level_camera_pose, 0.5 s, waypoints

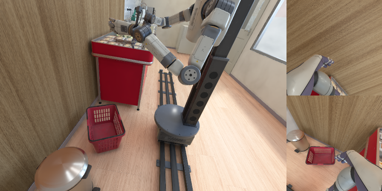R 8 249 1108, 26 88 -40, -96 28 -2, 96, tips 15 -12 123, 21 106 124, 4 106 125, -13 107 122, -28 104 102. L -130 76 904, -20 -14 97, 98 -10 19, 96, tips 15 12 123, 21 -106 124, 4 -106 125, -13 -107 122, -28 -104 102. Base. Camera 1124, 7 55 83, 99 -13 0
R502562527526588460404528498096t500500500i500500500m500500500r500500500l500500500 L467519476480486597598490519096t500500500i500500500m500500500r500500500l500500500 B500500500

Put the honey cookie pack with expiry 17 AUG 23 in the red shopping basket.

R504566551522597506406520527096
